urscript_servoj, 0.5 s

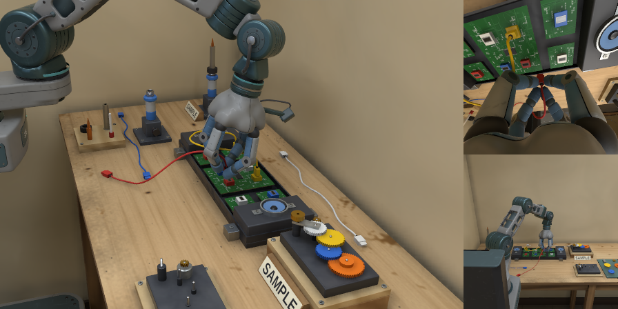R joints -4 36 44 81 17 68 98, 535 -241 864, -26 4 -96, -79 -58 19, 6, tips 0 -18 155, 20 0 157, 0 8 151, -9 0 152. Torso joints 573. Base. Camera 236 -1133 1359, 30 84 -45, 94 -33 3
servoj([-0.0703, 0.6304, 0.7635, 1.4206, 0.2943, 1.1918, 1.7100])
rq_move(245)
set_thumb([0.000, -0.018, 0.155])
set_index([0.020, 0.000, 0.157])
set_middle([0.000, 0.008, 0.151])
set_ring([-0.009, 0.000, 0.152])
set_torso([0.573])
set_base([0.000, 0.000, 0.0000])

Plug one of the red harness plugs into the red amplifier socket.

servoj([-0.0060, 0.3995, 0.8218, 1.3578, 0.5188, 1.2612, 1.4608])
rq_move(255)
set_thumb([0.000, 0.006, 0.140])
set_index([-0.021, 0.000, 0.128])
set_middle([0.000, -0.017, 0.131])
set_ring([0.017, 0.000, 0.131])
set_base([0.000, 0.000, 0.0001])
